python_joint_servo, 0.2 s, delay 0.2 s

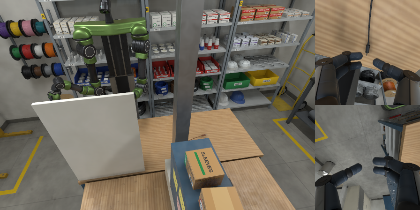R joints 50 -4 137 -23 -96 -136, 303 -520 222, 22 -4 -97, 17 99 0, 22, tips 0 -20 129, 12 19 130, -12 19 131. L joints -32 3 103 31 -80 141, 405 -63 70, -12 -1 -99, 25 -97 -2, 21, tips 0 20 129, 12 -18 131, -12 -19 131. Torso joints 749. Base. Camera 1505 178 1113, -78 9 -63, 14 99 -3
right.servo_j([0.872, -0.071, 2.395, -0.395, -1.682, -2.365])
right.gripper.move(0.022)
right.move_thumb(0.000, -0.020, 0.129)
right.move_index(0.012, 0.019, 0.130)
right.move_middle(-0.012, 0.019, 0.131)
left.servo_j([-0.565, 0.048, 1.796, 0.533, -1.399, 2.459])
left.gripper.move(0.021)
left.move_thumb(0.000, 0.020, 0.129)
left.move_index(0.012, -0.018, 0.131)
left.move_middle(-0.012, -0.019, 0.131)
torso.move(0.749)
base.move(0.000, 0.000, 0.000)

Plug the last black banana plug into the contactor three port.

right.move_thumb(0.000, -0.020, 0.130)
right.move_index(0.012, 0.019, 0.131)
left.servo_j([-0.561, 0.045, 1.748, 0.547, -1.368, 2.415])
left.gripper.move(0.022)
left.move_index(0.012, -0.019, 0.131)
